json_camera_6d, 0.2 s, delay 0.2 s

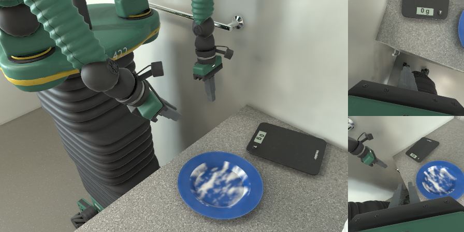R -2 -8 768, 55 29 79, 49 65 -58, 16. L 136 -68 1048, 17 82 54, -64 51 -58, 0. Camera 681, -5 -79 -62
{"right": {"position": [-0.002, -0.008, 0.768], "rotation": [0.680, -0.700, -0.218, 0.487, 0.653, -0.580], "gripper": 0.016}, "left": {"position": [0.136, -0.068, 1.048], "rotation": [0.750, 0.250, -0.612, -0.639, 0.510, -0.576], "gripper": 0.000}}

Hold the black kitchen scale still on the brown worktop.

{"right": {"position": [0.094, -0.003, 0.800], "rotation": [0.724, -0.660, -0.201, 0.392, 0.633, -0.667], "gripper": 0.000}, "left": {"position": [0.199, -0.054, 0.988], "rotation": [0.754, 0.117, -0.646, -0.599, 0.525, -0.605], "gripper": 0.000}}
